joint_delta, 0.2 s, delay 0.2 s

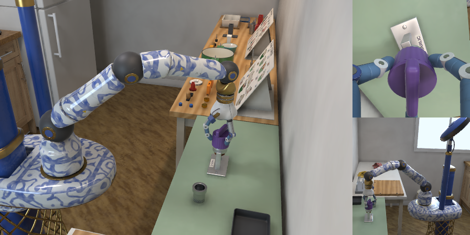R joints 3 44 34 67 -24 76 -96, 608 144 131, 0 -1 -100, -56 83 -1, 55, tips 0 -35 145, 33 16 146, -31 18 146. Torso joints 499. Camera 581 -925 808, -11 86 -49, 99 14 2

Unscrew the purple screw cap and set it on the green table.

R539522586494438522083485t500529488i461482479m537480478
